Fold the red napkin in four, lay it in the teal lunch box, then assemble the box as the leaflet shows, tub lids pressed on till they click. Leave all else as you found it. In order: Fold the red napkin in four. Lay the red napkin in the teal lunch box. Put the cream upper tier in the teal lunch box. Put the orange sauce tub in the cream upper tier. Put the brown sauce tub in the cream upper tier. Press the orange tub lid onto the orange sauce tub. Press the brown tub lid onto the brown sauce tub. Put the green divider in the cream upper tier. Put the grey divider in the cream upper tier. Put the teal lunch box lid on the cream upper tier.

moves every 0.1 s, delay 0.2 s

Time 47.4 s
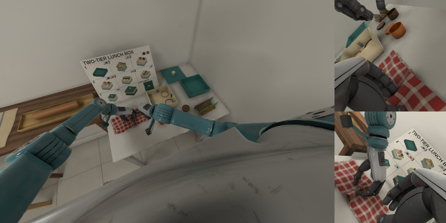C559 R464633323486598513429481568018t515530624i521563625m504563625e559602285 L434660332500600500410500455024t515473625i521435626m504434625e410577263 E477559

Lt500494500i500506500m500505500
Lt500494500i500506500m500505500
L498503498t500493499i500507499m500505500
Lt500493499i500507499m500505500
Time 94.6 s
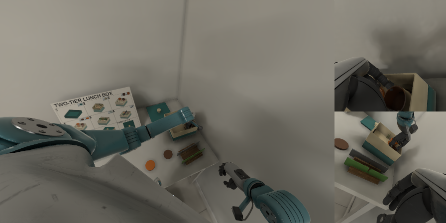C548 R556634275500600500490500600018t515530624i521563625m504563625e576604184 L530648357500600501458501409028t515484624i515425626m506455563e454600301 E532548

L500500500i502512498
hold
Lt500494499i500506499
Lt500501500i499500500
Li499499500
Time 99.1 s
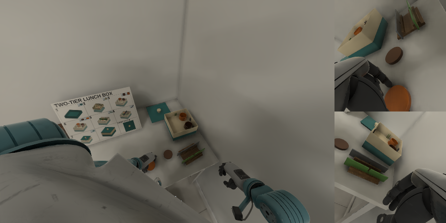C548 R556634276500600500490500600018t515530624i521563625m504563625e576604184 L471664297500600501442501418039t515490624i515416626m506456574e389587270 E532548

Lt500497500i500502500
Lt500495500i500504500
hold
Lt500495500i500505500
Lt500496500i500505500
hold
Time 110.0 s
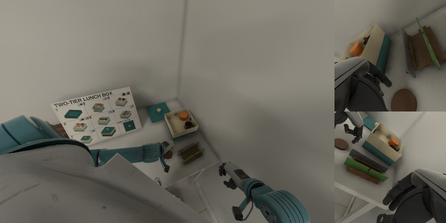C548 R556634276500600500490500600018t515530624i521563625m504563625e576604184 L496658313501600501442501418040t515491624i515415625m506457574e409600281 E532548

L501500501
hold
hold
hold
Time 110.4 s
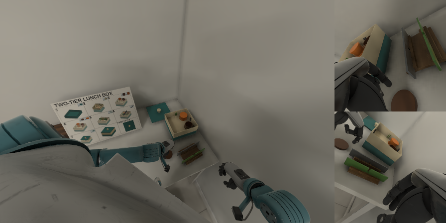C548 R556634276500600500490500600018t515530624i521563625m504563625e576604184 L496658313501600501442501418040t515491624i515415625m506457574e410600282 E532548

L500508500
L500515500
L500515499
L500511499
hold
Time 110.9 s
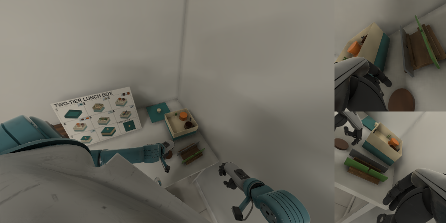C548 R556634276500600500490500600018t515530624i521563625m504563625e576604184 L496661313500600501442501418040t515491624i515415625m506457574e410601281 E532548

L500502500
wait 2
Lt500495500i500506500
hold
Li500506500
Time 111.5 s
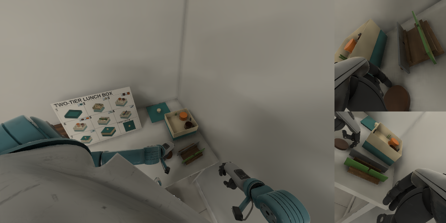C548 R556634276500600500490500600018t515530624i521563625m504563625e576604184 L496664313501600501442501418040t515491624i515415625m506457574e411601280 E532548

Lt500496500
Lt500492500i500508500m500500499
Lt501475496i502524496m500500497
Lt503460489i504538488
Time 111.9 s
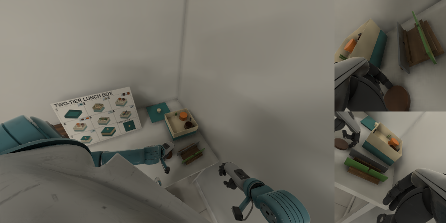C548 R556634276500600500490500600018t515530624i521563625m504563625e576604184 L496664313501600501442501418034t515488624i515421625m506457574e411601280 E532548

Lt504459488i505538487m500500497
L501491501t503463490i506535489m500500497
L503474502500499500500t502470493i505529493m500500497
L511463505500498500500t500482496i503517496m500500497
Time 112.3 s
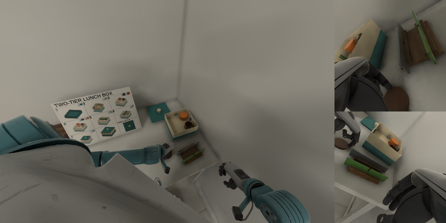C548 R556634276500600500490500600018t515530624i521563625m504563625e576604184 L496664313500600501442501418030t516485624i514423625m506457571e411601280 E532548

L524459512500497500500t500493499i502504500m500500497e523506516
L534462519500495501500t498520505i497478506m500500506e537509520
L537468525500495501500t499520504i498479504
L525482518t499515502
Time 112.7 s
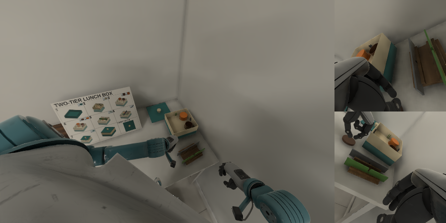C548 R556634276500600500490500600018t515530624i521563625m504563625e577604184 L503649317501600501445501416001t516465621i517442622m506457567e414602284 E532548

L509494507
hold
Lt500499500i500501500
L495504490500498500500t500505500i500495500
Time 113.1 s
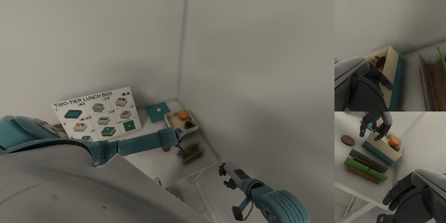C548 R556634276500600500490500600018t515530624i521563625m504563625e576604184 L511642322500600501448501414027t515483624i515424625m506457574e427604289 E532548

L488508475500496500500t500508500i500492500
L477515469500494500500
L468522474500492500500
L467524496500491500500
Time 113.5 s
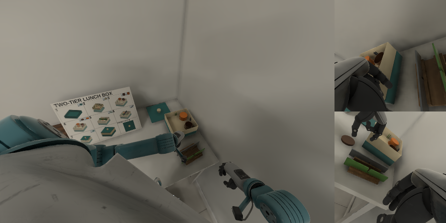C548 R556634276500600500490500600018t515530624i521563625m504563625e576604184 L508645316500600501452501412035t515488624i515418625m506457574e424605285 E532548

L472522523500491500500e480491502
L481520534500493500500
L489519530500496500500
L495513518500498500500
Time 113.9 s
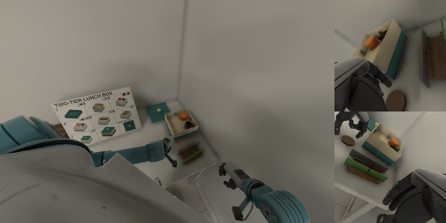C548 R556634276500600500490500600018t515530624i521563625m504563625e577604184 L495654318500600501463501407039t515491624i515416625m506457574e414603279 E532548

L498505507
L500501501
hold
hold
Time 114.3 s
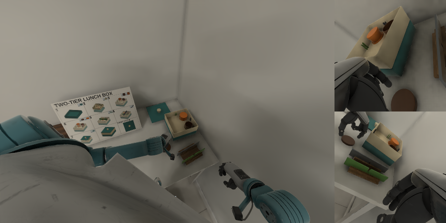C548 R556634276500600500490500600018t515530624i521563625m504563625e576604184 L493659324500600501465501406039t515491624i515416625m506457574e414602282 E532548

hold
L500508500
L500515500
L500515500
L500511500
hold
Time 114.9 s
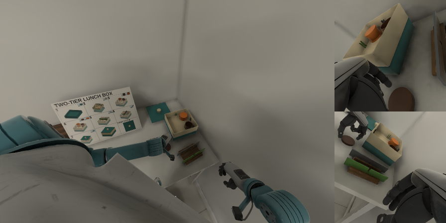C548 R556634276500600500490500600018t515530624i521563625m504563625e576604184 L493662324500600501466501406039t515491624i515416625m506457574e415603281 E532548

hold
L500501500
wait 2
Lt500494500i500506500
hold
Li500505500
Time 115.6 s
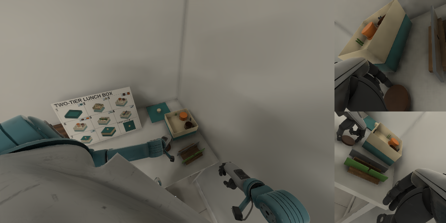C548 R556634276500600500490500600018t515530624i521563625m504563625e576604184 L493665324500600501465501406039t515491624i515416625m506457574e415603281 E532548

Lt501500500i500500501
Lt501484498i501515498m500500499
Lt503468493i504531492m500500497
Lt504456487i506542485
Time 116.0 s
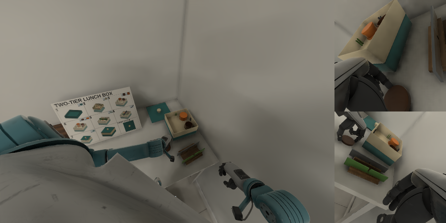C548 R556634276500600500490500600018t515530624i521563625m504563625e576604184 L494665324500600500465500406035t515489624i515421625m506457574e415603281 E532548

Lt503461489i504537488m500500497
L498491500t503464490i505534489m500500497
L496474501t502471493i505528493m500500497
L495458504t501479496i503521496m500500497e488491512
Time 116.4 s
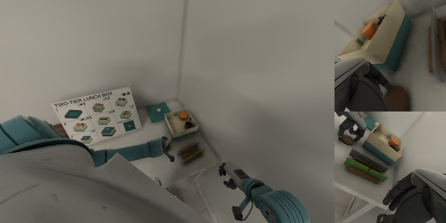C548 R556634276500600500490500600018t515530624i521563625m504563625e576604184 L493665324500600501465501406030t515486624i513423625m506457571e415603281 E532548

L497450509500501500500t500485498i500515498m500500497e490489519
L506451516500502500500t500489499i500511499m500500497
L518457523500502500500t500492499i501509499m500500497
L531468527500502500500t501493499i501507499m500499498
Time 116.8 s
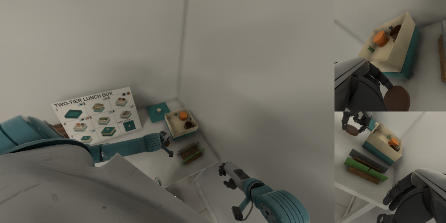C548 R556634276500600500490500600018t515530624i521563625m504563625e576604184 L492649326501600501465501406031t515486624i515422625m506457567e411600285 E532548

L541480530500502500500t501491499i501509499
L546489530500502500500t501486499i501514498
L548494528500502500500t501479497i502520496
L548496528500502500500t501477496i502523495m500499499
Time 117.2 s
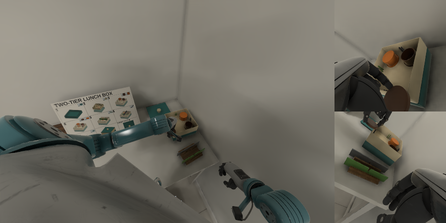C548 R556634276500600500490500600018t515530624i521563625m504563625e576604184 L503636337501600501462501407033t515487624i515422625m506456564e424601295 E532548

L545497530500502500500e545491520
L537500529t501479497i502521496
L525505525501501499500t501480497i502519496
L514507517t501482498i502518497
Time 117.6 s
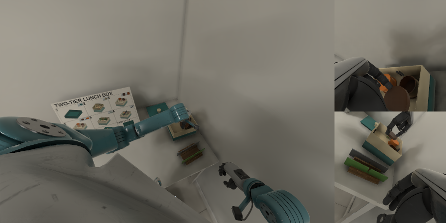C548 R556634276500600500490500600018t515530624i521563625m504563625e576604184 L523633349500600500459500409032t514486624i515423625m506455563e444599304 E532548

L505504508t501483497i502517497
Lt501484498i502516498
Li502515498
hold
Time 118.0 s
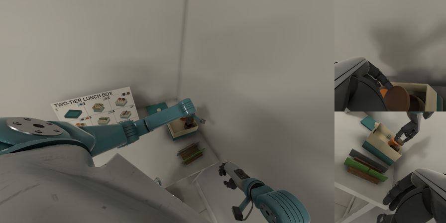C548 R556634276500600500490500600018t515530624i521563625m504563625e576604184 L530635356500600501459501409032t514486624i515423625m506455563e452596307 E532548

L500501500t501485498
hold
L500504500499500499500
L500510501498500496500
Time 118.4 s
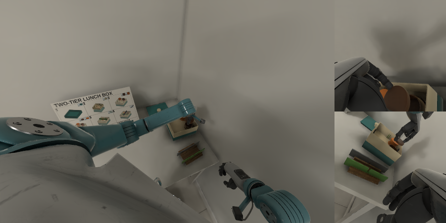C548 R556634276500600500490500600018t515530624i521563625m504563625e576604184 L530635356501600501459501409032t514486624i516422625m506455563e452596306 E532548

L499516502497500494500
L498520502497500493500
L498519501498500495500
L498515500
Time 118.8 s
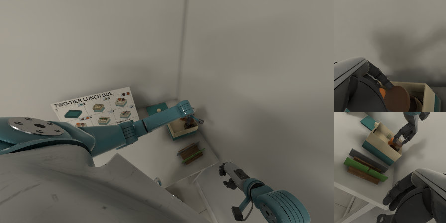C548 R556634276500600500490500600018t515530624i521563625m504563625e576604184 L530639357505600498459501409032t514486624i516422625m506455563e451597305 E532548

L500509500
L500506500
L502504499
L503502498
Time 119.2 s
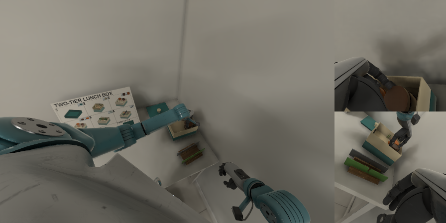C548 R556634276500600500490500600018t515530624i521563625m504563625e576604184 L530645357510599496459501409032t514486624i516422625m506455563e449599304 E532548

L504502498501500502500
L504503498503500507500
L503504499504500508500t503484498
L502504499503500506500
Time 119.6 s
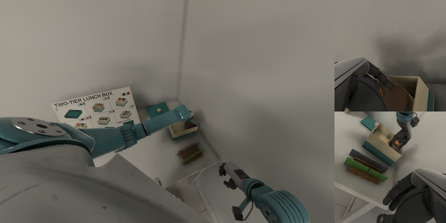C548 R556634276500600500490500600018t515530624i521563625m504563625e577604184 L531646357509600497459501409032t514486624i516422625m506455563e451599303 E532548

L501502500
Li501517497
hold
hold
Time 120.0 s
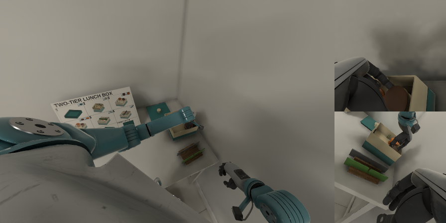C548 R556634276500600500490500600018t515530624i521563625m504563625e576604184 L531647356501600501459501409032t515486624i516422625m506455563e454598303 E532548

L499503500t503472494i503527493
L499504500t504458488i505540486m500501501
L499506500t505455485i506542484
L499507500i505543483m500500499
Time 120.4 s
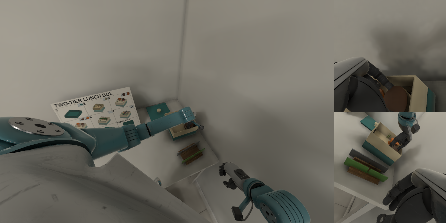C548 R556634276500600500490500600018t515530624i521563625m504563625e577604184 L532647356501600501459501409032t515486624i515423625m506455563e454598303 E532548

L499508500
L498509500t505457486i506541485
Lt504460488i505537487
Lt503465491i505533490
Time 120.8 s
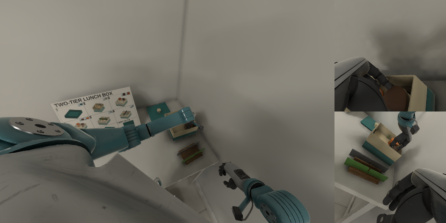C548 R556634276500600500490500600018t515530624i521563625m504563625e577604184 L532648357501600501458501409031t515485624i515424625m506455563e454598303 E532548

Lt503469492i505529492
Lt502472494i504526494
Lt502474494i503525494
L500500501500500500500t502474495
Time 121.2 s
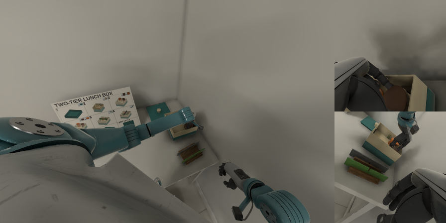C548 R556634276500600500490500600018t515530624i521563625m504563625e577604184 L532648357501600501458501409031t515486624i515423625m506455562e454598303 E532548

hold
hold
L500502500
hold
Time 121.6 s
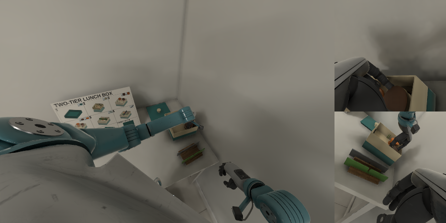C548 R556634276500600500490500600018t515530624i521563625m504563625e577604184 L532647357501600501459501409032t515486624i516424625m506455562e454598303 E532548

L500500500
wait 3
Lt501478497i502520496
Lt500492499i500508499
Lt500501500i500499500
Lt500501500i500499500
Lt500501500i500498500
Lt500502500i500498500
Lt500504500i500495500m500500501
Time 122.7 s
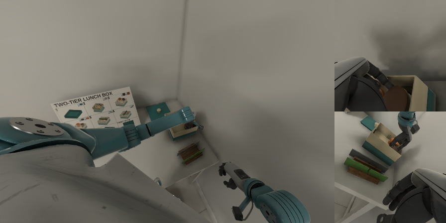C548 R556634276500600500490500600018t515530624i521563625m504563625e576604184 L532647357501600501459501409035t515489624i515422625m506455562e454598303 E532548

Li500494500m500501505
Lt500501500i500494500m500501506
Li500494500m500500506
L501499501t500499500m500500506
L501494500i500494500m500500505
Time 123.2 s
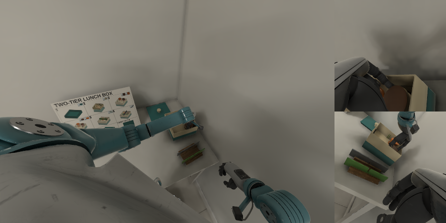C548 R556634276500600500490500600018t515530624i521563625m504563625e577604184 L531648357501600501459501409039t515492624i515418625m506456567e454598303 E532548

L500487499m500501504
L500480499
L500478500i500502500m500500501
L500484500i500503500
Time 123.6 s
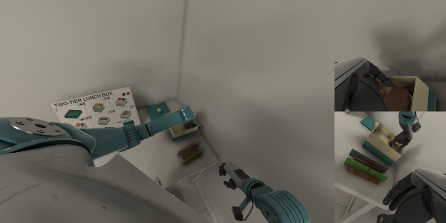C548 R556634276500600500490500600018t515530624i521563625m504563625e576604184 L531645356501600501459502409041t515491624i515413626m506456573e453598303 E532548

Li500503500
Li500502500
hold
hold
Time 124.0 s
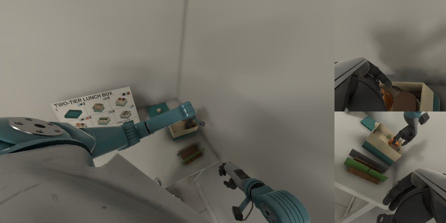C548 R556634276500600500490500600018t515530624i521563625m504563625e576604184 L531639356501600501459501409040t515491624i515415626m506456574e453598305 E532548

Li500499500
Lt500504501i501494501m499499509
Lt500512501i503486501m498488533
Lt501518499i505483499m498467546
Lt501516498i505486498m499446538
Lm500451518
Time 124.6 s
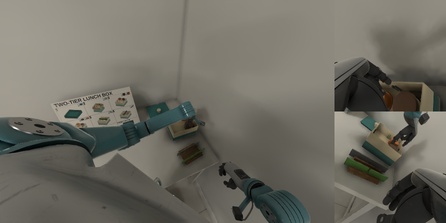C548 R556634276500600500490500600018t515530624i521563625m504563625e576604184 L531639356501600501459501409056t515499625i517405627m505452597e453598305 E532548

Lm500469504
Lm500486499
Lt500501500
L499497498500502501500t500496501i500509501m500506500
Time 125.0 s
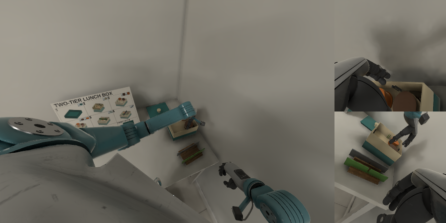C548 R556634276500600500490500600018t515530624i521563625m504563625e576604184 L531639356501600501459501409096t516512623i521395624m504397626e453598305 E532548

L496490494500508501500t500490501i500514501m500512500
L494488490500514500500t500487501i500514500m500512500
L493492488500518499500t500488501i500512500m500512500
L494498486500519500500i500513500m500512500
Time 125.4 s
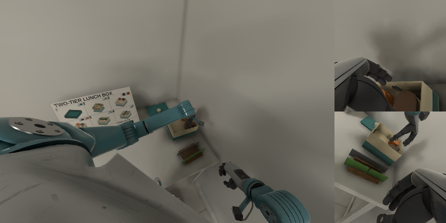C548 R556634276500600500490500600018t515530624i521563625m504563625e576604184 L530636355500600501452501412087t515507624i521406625m504403625e452597305 E532548

L495500486500520500500i500513500m500512500
L495501486500520500500t499498498i500512500m500512500
L495502485500520500500t499494499i500512500m500512500
L496503485499520500500t500491499i500512500m500512500
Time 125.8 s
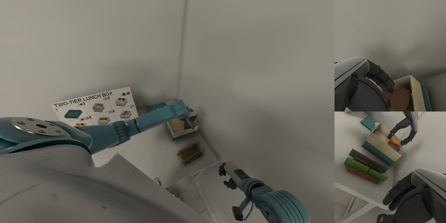C548 R556634276500600500490500600018t515530624i521563625m504563625e576604184 L528635349501600502429502429061t516496625i521422625m504418625e443597307 E532548

L497503485499520499500t500490500i500510500m500512500
L497503486500520499500t500489500i500505500m500510500
L497504485500520500500t500488500i500503500m500505500
L498504485500520500500t500488500m500503500
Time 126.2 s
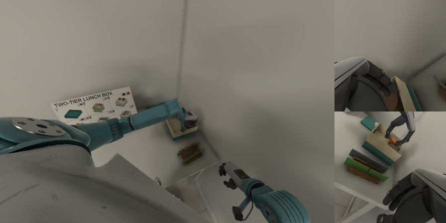C548 R556634276500600500490500600018t515530624i521563625m504563625e576604184 L526636343502600501412502453037t515486624i521436625m504433625e436594309 E532548

L499504485499520500500t500488500
L499504486499520500500t501492498i500506498m500504499
L499504486500520500500t500499500i501500500m500501500
L499504485500520500500t500497500i500501500m500501500
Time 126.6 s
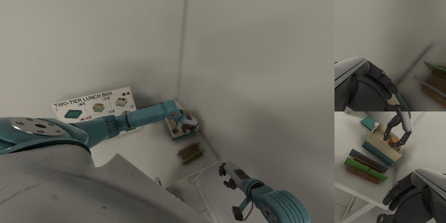C548 R556634276500600500490500600018t515530624i521563625m504563625e576604184 L526638336502600501402502480019t515472625i521438625m504437625e432592311 E532548

L500504485500520500500t501486496i500507498m500504498
L501504485499520500500t500498500i500499500m500499500
L502504486499519500500
L503504485500520499500
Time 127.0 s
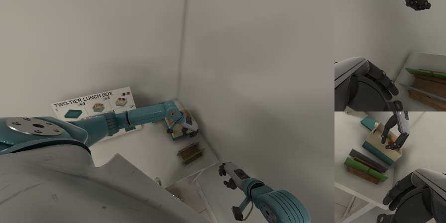C548 R556634276500600500490500600018t515530624i521563625m504563625e576604184 L525640330502600500400502510006t516463622i521443624m504441624e432589314 E532548

L502505485500520499500
L502504486500520500500
L503504486500520500500
L504505486499520500500
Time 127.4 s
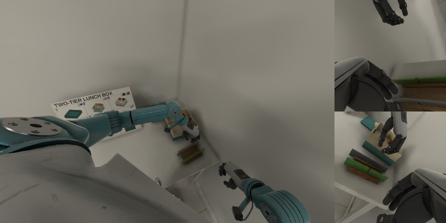C548 R556634276500600500490500600018t515530624i521563625m504563625e576604184 L526642324503600499407503537015t515468624i521438625m504438625e435589315 E532548

L504505486499520500500
L505505486500520500500
L506505486500520500500
L506505486500520500500
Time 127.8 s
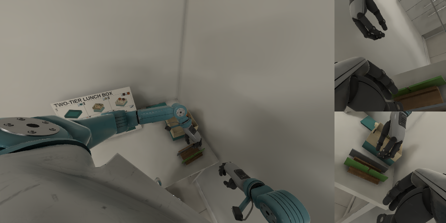C548 R556634276500600500490500600018t515530624i521563625m504563625e576604184 L528643318503600498422504563015t515468624i521438625m504438625e442588316 E532548

L506505487500520500500
L506508487500517500500
L507514488500513500500
L506515490500508500500
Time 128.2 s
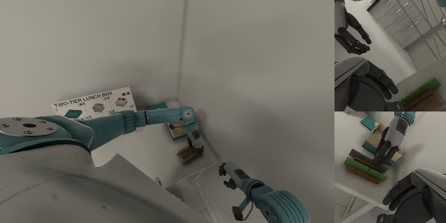C548 R556634276500600500490500600018t515530624i521563625m504563625e576604184 L530646312503600497444504582015t515468624i521438625m504438625e450588316 E532548

L503508494
hold
hold
hold
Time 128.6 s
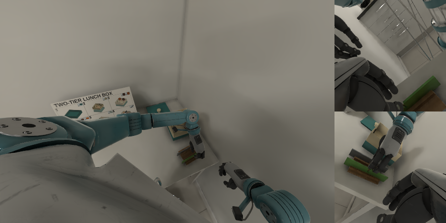C548 R556634276500600500490500600018t515530624i521563625m504563625e576604184 L532650309502600497452504588015t515468624i521438625m504438625e457589314 E532548

L500509500
L500517500
L500518500
L500513501
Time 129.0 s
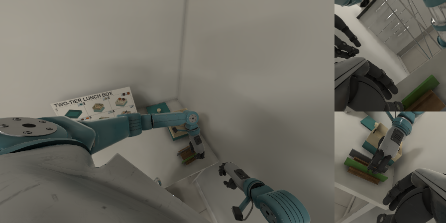C548 R556634276500600500490500600018t515530624i521563625m504563625e576604184 L532653309502600497452504588015t515468624i521438625m504438625e457589314 E532548

L500507500
hold
hold
hold
